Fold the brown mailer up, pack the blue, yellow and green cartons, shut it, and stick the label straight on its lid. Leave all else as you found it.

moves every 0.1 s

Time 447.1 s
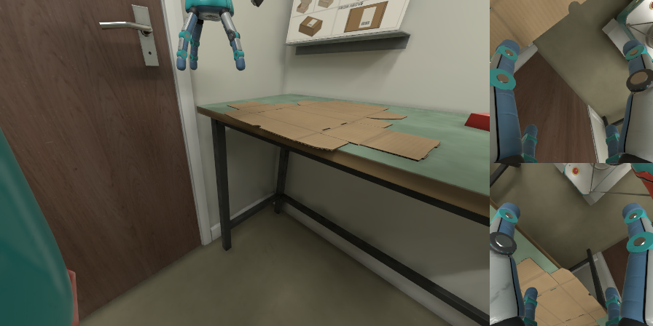C528 R532475270499600500425499567126t500427623i572500623m500572623r428500623e593434232 L486499352500600500574500433126t500573623i573500623m500427623r427500623e415456339 E542528

R499499499 L499499499
R499497499 L500497499
R499493499e500499502 L500493499e500498500
R499489499e500497502 L500488499e500495500
R499485499e499493502 L499484500e500490500
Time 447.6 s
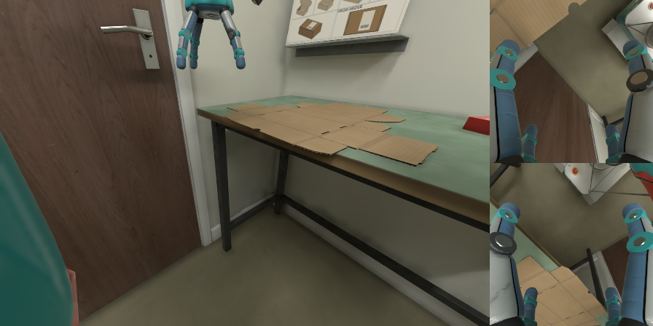C528 R532474269499600500425499567126t500427623i572500623m500572623r428500623e593436233 L486498352500600500575500433126t500573623i573500623m500427623r427500623e415458340 E542528

R500480499e499489501 L499480500e500487500
R499476499e498485501 L499476499e501485500
R499474499e498483500 L499474499e501484500
R500477500e498483500 L499476500e501483500
R500479500e499483500 L500479499e500483500
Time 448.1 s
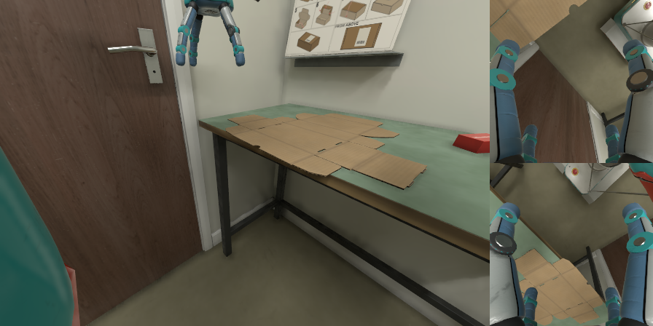C528 R532473270499600500425499567126t500427623i572500623m500572623r428500623e592439233 L486497352500600500575500433126t500573623i573500623m500427623r427500623e416461340 E542528

R499478499e499482500 L500478499e500482500
R499478499e499481500 L500477499e500481499
R499477499e499481499 L499477499e500481499
R500478500e499482499 L499478500e500482499
R500480500e499484500 L500480500e501484500
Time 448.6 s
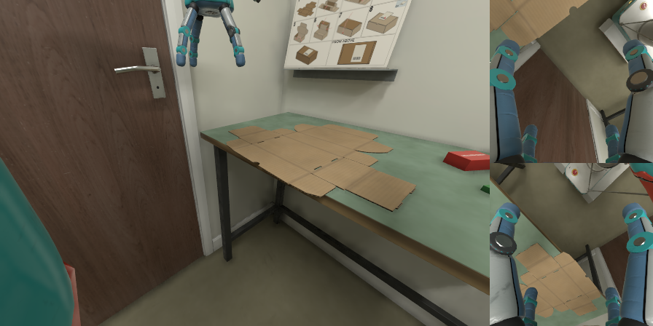C528 R532473270499600500425499567126t500427623i572500623m500572623r428500623e591441233 L486497352500600500575500433126t500573623i573500623m500427623r427500623e416462340 E542528

R500480499e499484500 L500480499e500483500
R499480499e499484500 L500480499e500483500
R499481499e499484500 L500481499e500484500
R499481499e499484500 L499481500e500484500
R500481499e500484500 L499481500e500484500
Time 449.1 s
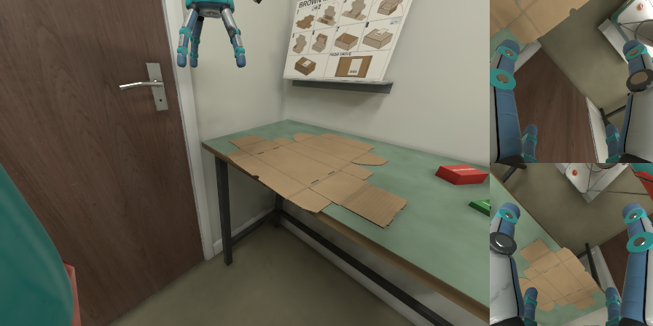C528 R532474270499600500425499567126t500427623i572500623m500572623r428500623e591442233 L486498352500600500575500433126t500573623i573500623m500427623r427500623e417463340 E542528

R500480500e500483500 L500480499e500482500
R499479500e499482501 L500479499e500481500
R499477499e499481501 L499477499e500481500
R499477499e499481500 L499477500e500480500
R500480499e500483500 L500479500e500482500
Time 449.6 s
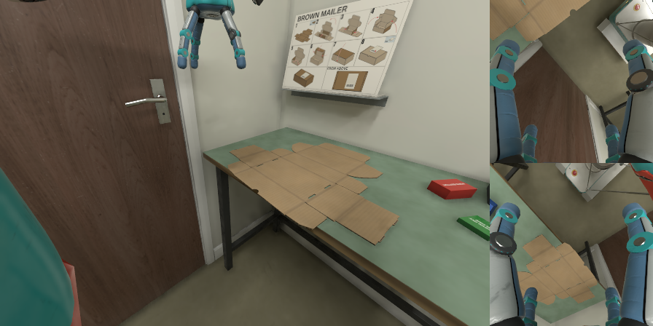C528 R532474270499600500425499567126t500427623i572500623m500572623r428500623e591444233 L486498353500600500575500433126t500573623i573500623m500427623r427500623e417464340 E542528

R500481499e500484501 L500480499e500483500
R500478500e499483501 L499479499e500482500
R499479500e499483501 L499479499e500483500
R499482499e500485501 L500482499e500484500
R499485499e501487502 L500485500e500485500
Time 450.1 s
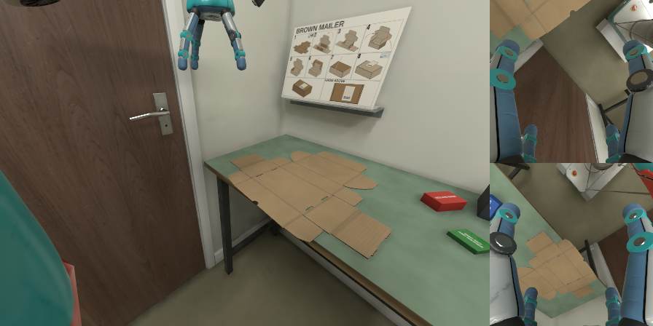C528 R532475270499600500425499567126t500427623i572500623m500572623r428500623e591446234 L487499353500600500575500433126t500573623i573500623m500427623r427500623e417466340 E542528

R499490499e501492502 L500490500e500490500
R499495499e500499502 L499495499
hold
hold
hold
hold
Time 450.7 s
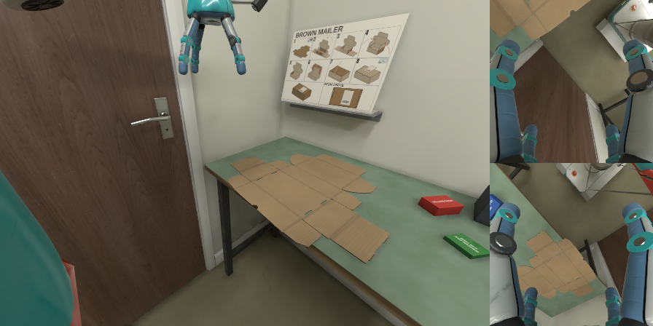C528 R532476270499600500425499567126t500427623i572500623m500572623r428500623e591447234 L486501353500600500575500433126t500573623i573500623m500427623r427500623e417466340 E542528

hold
E488507
E461522
E429542
L500498499 E403557
E394562
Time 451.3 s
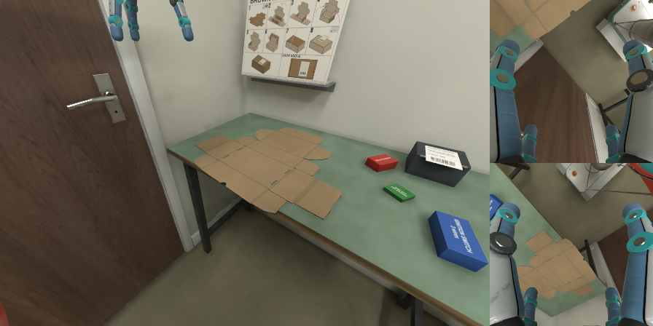C536 R521473277499600500411499546126t500427623i572500623m500572623r428500623e586443257 L456497346500600500589500454126t500573623i573500623m500427623r427500623e392463317 E528536

E405555
E434538
hold
hold
hold
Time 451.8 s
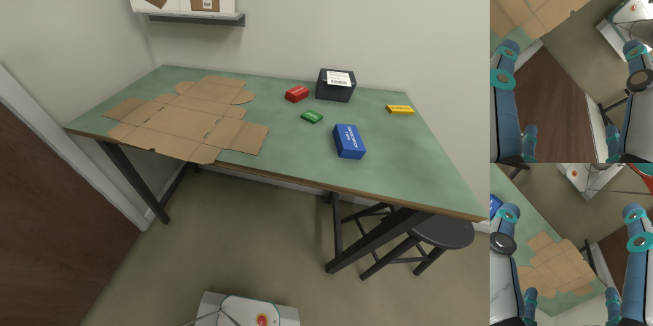C548 R503469283499600500401499514126t500427623i572500623m500572623r428500623e571439286 L419493326500600500599500486126t500573623i573500623m500427623r427500623e368458277 E508548

hold
hold
hold
R504502499500499500500e505499499 L505501500500495500500e501498503
R509507498500497500500e512498499 L513505501500489500500e505497506
R516513496500494500500e521496497 L524510502500481500500e510501513
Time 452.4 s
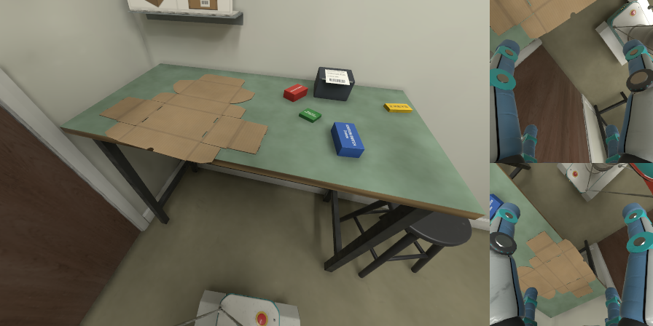C548 R504470283499600500401499511126t500427623i572500623m500572623r428500623e574439286 L421494326500600500600500495126t500573623i573500623m500427623r427500623e369458277 E508548

R522518495500493500500e527495495 L531515503500473500500
R525520495500492500500e528505497 L536518503500469500500
R525521495500491500500e527514499 L538518503501467500500
R526523495500491500500 L539518504501467500500
R526523494500491500500 L539518504500467500500
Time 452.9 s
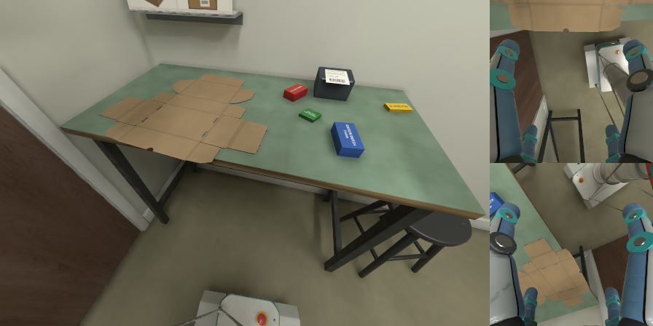C548 R517482281499600500400499495126t500427623i572500623m500572623r428500623e589442284 L440504328500600500587500550126t500573623i573500623m500427623r427500623e380463289 E508548

R526522494500491500500 L538518504500466500500
R526522494500491499500 L538519503500466500500
R526523494500491499500 L539519503500466500500
R525523494500491500500 L539518504501467500500
R525522495500491500500 L538518504501467500500
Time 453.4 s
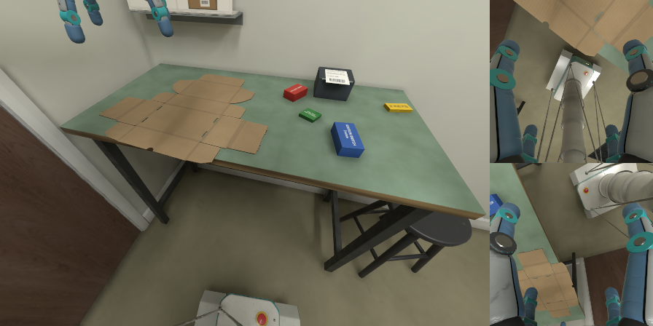C548 R532495278500600500402500478126t500427623i572500623m500572623r428500623e603453281 L462515330500600500540500592126t500573623i573500623m500427623r427500623e396471300 E508548

R526522494499491500500 L538518503500466500500
R525521494499492500500 L537518503500467500500
R522519495500492500500 L534516503501471500500
R517514496500494499500 L525511502501478500500
R510509497500496499500 L516506501501486500500
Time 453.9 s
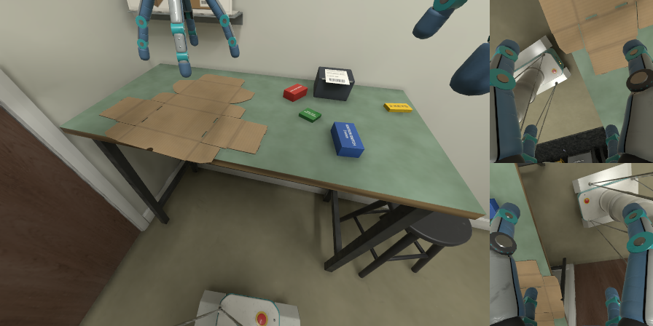C548 R544507276500600500407500464126t500427623i572500623m500572623r428500623e616461274 L481525332499600500485500599126t500573623i573500623m500427623r427500623e413477305 E508548

R504503498 L507503500500493499500
R501500498
hold
hold
hold
L500498499
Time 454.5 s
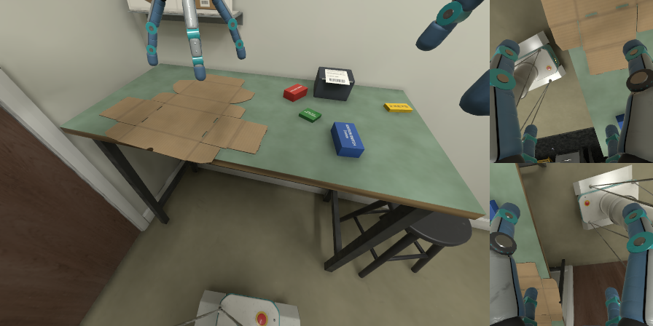C548 R546508276500600500407500462126t500427623i572500623m500572623r428500623e617462273 L483526333500600500479500598126t500573623i573500623m500427623r427500623e415478306 E508548

R500498499 L500497498
R500497499
hold
hold
hold
B500500503
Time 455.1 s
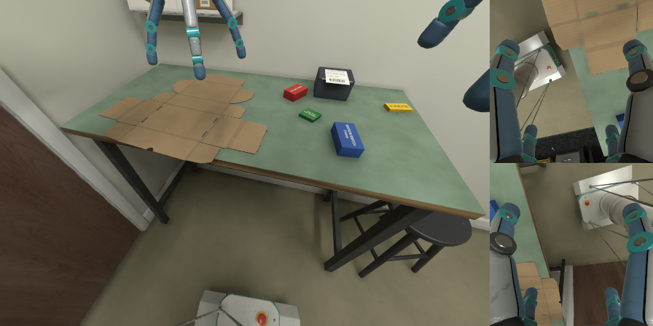C548 R546508276500600500407500462126t500427623i572500623m500572623r428500623e617462273 L483525332500600500479500598126t500573623i573500623m500427623r427500623e415478306 E508548

B500500510
B500500522
R499499498 L499498498 B500501534
B500502544
R499499500 L499499500 B500503552
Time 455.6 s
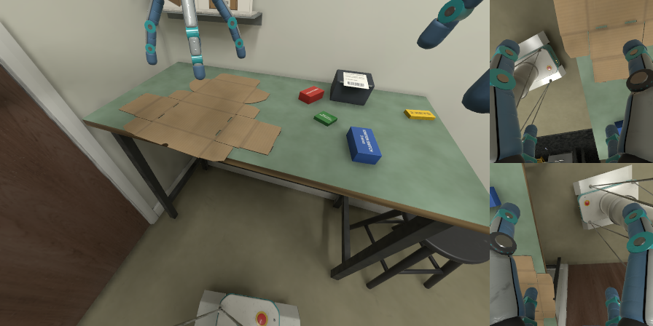C548 R545508275500600500407500462126t500427623i572500623m500572623r428500623e617462274 L483525332500600500479500598126t500573623i573500623m500427623r427500623e415478306 E508548

B500504560
L499499500 B500506567
R499499500 B500509570
B500511573
B501514575
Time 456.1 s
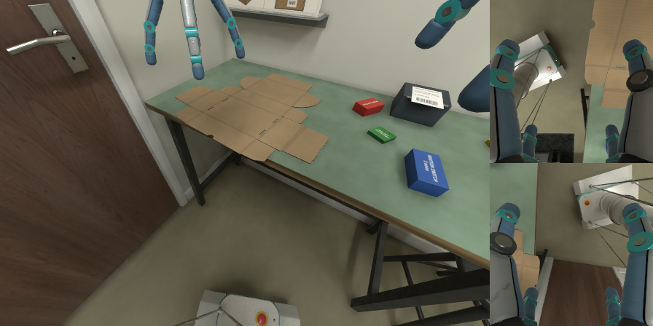C548 R545508276500600500407500462126t500427623i572500623m500572623r428500623e615462277 L482525332500600500479500598126t500573623i573500623m500427623r427500623e412478303 E508548

B502516576
L499499500 B502519572
B503521567
B503524561
B503526549
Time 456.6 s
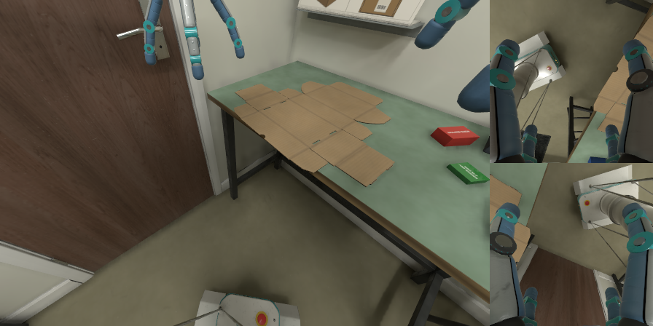C548 R545508276500600500407500462126t500427623i572500623m500572623r428500623e617462274 L482525332500600500479500598126t500573623i573500623m500427623r427500623e414478306 E508548

R500499499 B503529539
B502530532
B501532522
B500533515
B502534508
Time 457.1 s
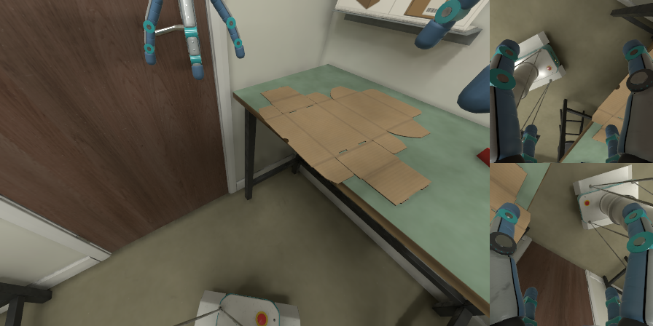C548 R545508276500600500407500462126t500427623i572500623m500572623r428500623e617462273 L482525332500600500479500598126t500573623i573500623m500427623r427500623e414478305 E508548

R500498497 L501498498 B510534505
B524535491
B537534483
B547532480
B551531479
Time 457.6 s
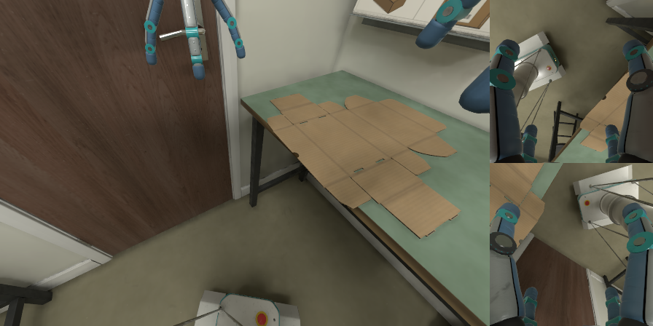C548 R545508275500600500407500462126t500427623i572500623m500572623r428500623e617462273 L482525332500600500479500598126t500573623i573500623m500427623r427500623e414478305 E508548

B550531478
B544530477
R501498497 B533530477
B519529477
L500497496 B507529474
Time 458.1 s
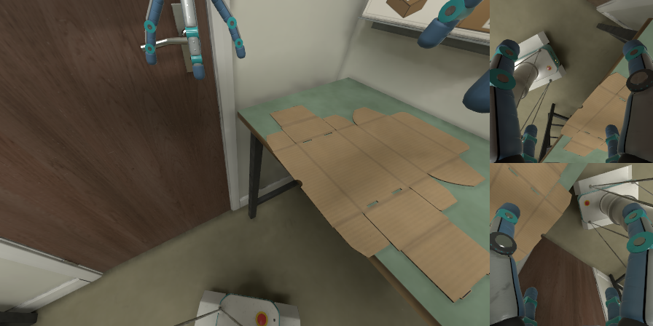C548 R545508275500600499407500462126t500427623i572500623m500572623r428500623e617462272 L482526332500600499479501598126t500573623i573500623m500427623r427500623e414477304 E508548

B501529467
B499528474
B499526478
B499526467
B499525457
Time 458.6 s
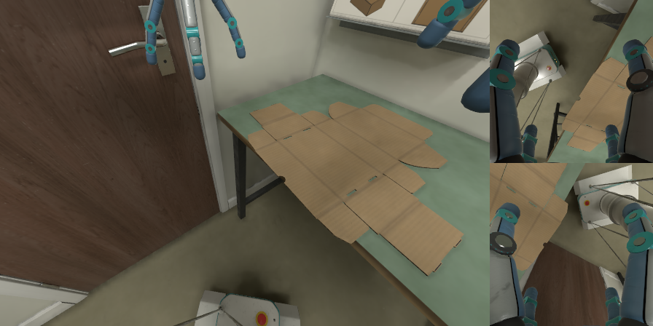C548 R545508275501600500407500462126t500427623i572500623m500572623r428500623e617462273 L483526332500600500479500598126t500573623i573500623m500427623r427500623e415478305 E508548

B499523455
B499521449
L500500501 B499519439
R501499499 B499518433
B500515431
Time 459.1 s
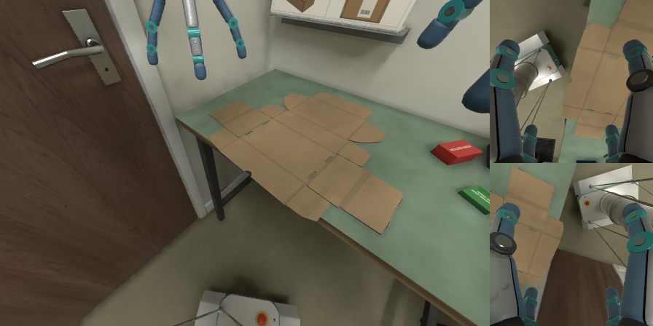C548 R546508275500600500407500462126t500427623i572500623m500572623r428500623e617462273 L483525332500600500479500598126t500573623i573500623m500427623r427500623e415478306 E508548

R500499499 B500512429
B501510422
B502508420
L501498500 B502505419
B503502420
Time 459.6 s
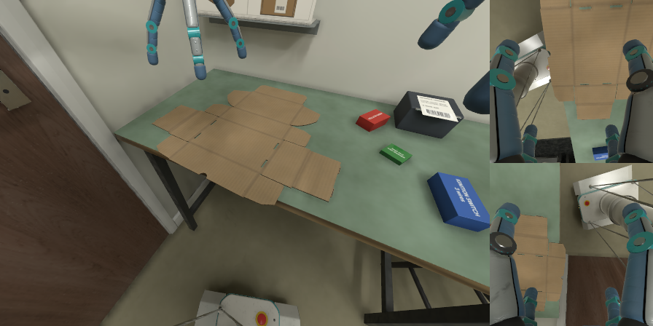C548 R546508275500600500407500462126t500427623i572500623m500572623r428500623e617462273 L483525332500600500479500598126t500573623i573500623m500427623r427500623e415478306 E508548

R500499499 B504499423
B503497424
B502495428
L500499498 B502493434
B502490442
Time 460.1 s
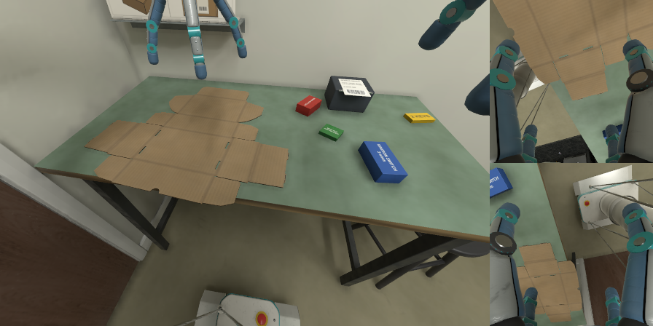C548 R546508275500600500407500462126t500427623i572500623m500572623r428500623e617462273 L483525332500600500479500598126t500573623i573500623m500427623r427500623e415478306 E508548

R500499501 B501488449
B501486456
L499498499 B501484464
B500482474
L499499500 B500481480
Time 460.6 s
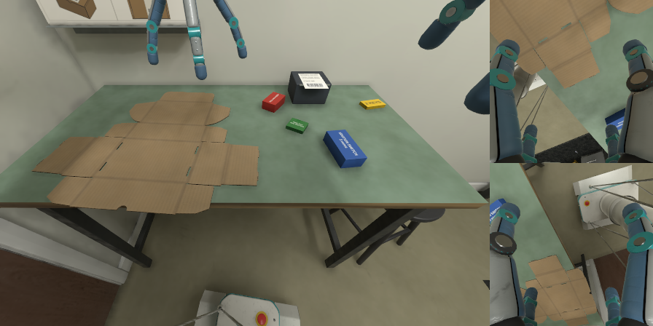C548 R546508275500600500407500462126t500427623i572500623m500572623r428500623e617462272 L483525332500600500479500598126t500573623i573500623m500427623r427500623e415478306 E508548

B500481484
R500498498
hold
L499499499
hold
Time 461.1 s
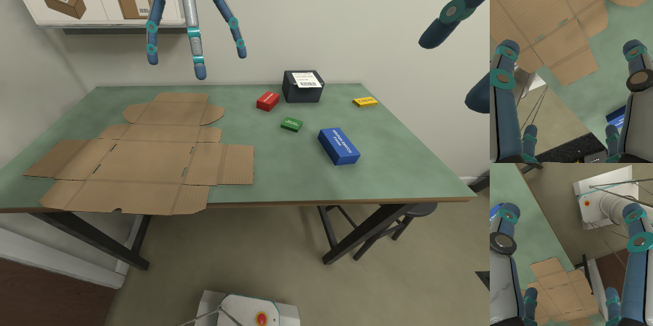C548 R546508275500600500407500462126t500427623i572500623m500572623r428500623e617462273 L483525332500600500479500598126t500573623i573500623m500427623r427500623e415478305 E508548

hold
hold
hold
B500500500
Lt500504498i504500498m500496498r496500498
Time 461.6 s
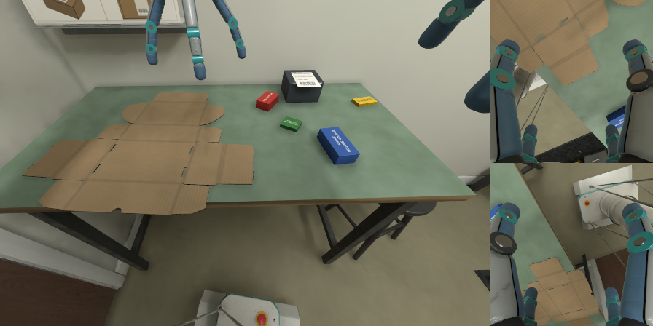C548 R546508275500600500407500462126t500427623i572500623m500572623r428500623e617462273 L483526332500600500479500598126t500573623i573500623m500427623r427500623e415478305 E508548

Lt500515492i515500492m500485492r485500492
R499499500 L498499499t500525484i525500484m500475484r475500484
L498500501t500526479i528500478m500472478r472500478
R499499500500499500500 L498499500500499500500t500519483i520500482m500480482r480500482
hold
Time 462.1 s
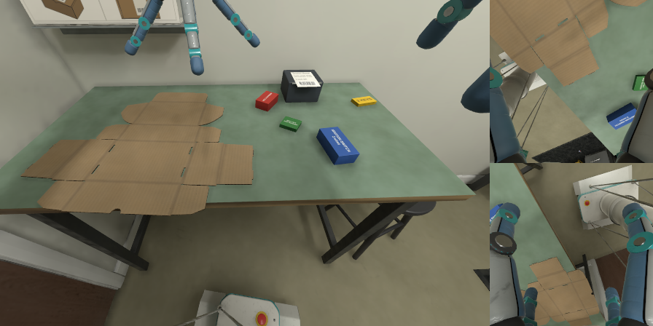C548 R545508276500600500408500462126t500427623i572500623m500572623r428500623e617462273 L482526332500600500479500598126t500601604i600500605m500400605r400500605e414478305 E508548

R500498497 L500497497i505500494m500495494r495500494
R500498499500501500500 L501498499
R501499500 L502499500500501500500
Rt500496498i504500498m500504498r496500498
Rt500485492i515500492m500515492r485500492
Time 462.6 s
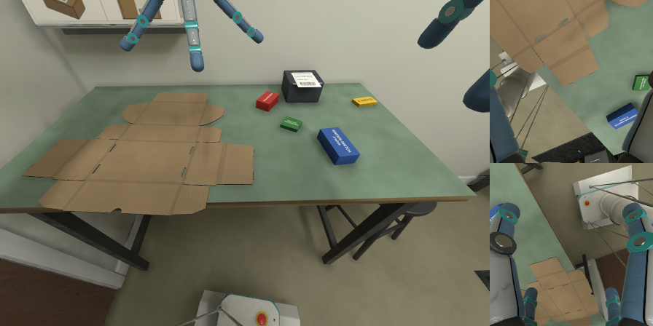C548 R546508276500600500407500462126t500427623i573500623m500573623r427500623e617462273 L483525332500600500479500598126t500604600i603500602m500397602r397500602e415478305 E508548

Rt500475483i526500483m500526483r474500483 L500498499
Rt500473479i528500478m500528478r472500478
R500499499t500481483i521500481m500521481r479500481
hold
hold
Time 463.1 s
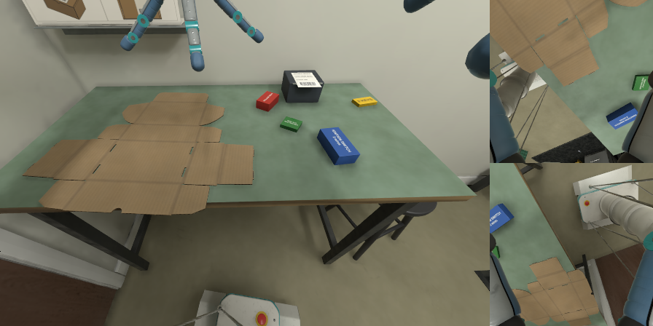C548 R546508275500600500407500462126t500396600i602500602m500602602r398500602e617462273 L483525332500600500479500598126t500604600i603500602m500397602r397500602e415478306 E508548

hold
R498503498500499500500t500499499i502500498m500502498 L498501500500499500500i502500498m500498498r498500498
R497508497500498500500 L495504501500498500500t500499501i501500499
R494514495500497500500 L490509502500497500500t500498502i498500502m500502502r502500502
R491520493500496500500 L486512502500496500500i497500503m500503503r503500503
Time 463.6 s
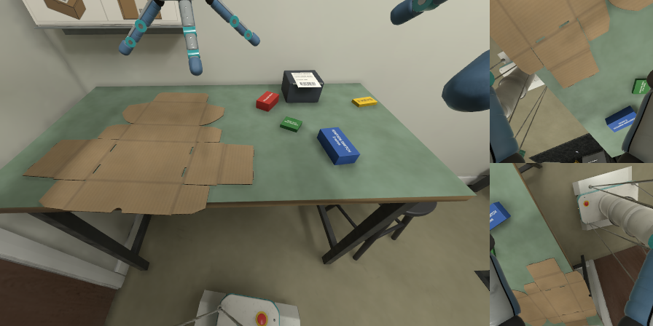C548 R544512274500600499408500460126t500396601i603500602m500603602r396500600e616465274 L481528333500600500477500597126t500604601i603500602m500397601r397500601e413479305 E508548

R490523492501496500500 L484514503500495500500t500498502
R490524492501496500500 L484514504500494500500t500499501i497500503
R490525492500495500500 L483514504500494500500i499500501
R490526491500495500500 L483514503500494500500t500497502i496500503m500502501r502500501
R490526491500495500500 L484515503500495500500t500498502i496500504m500497497r497500497
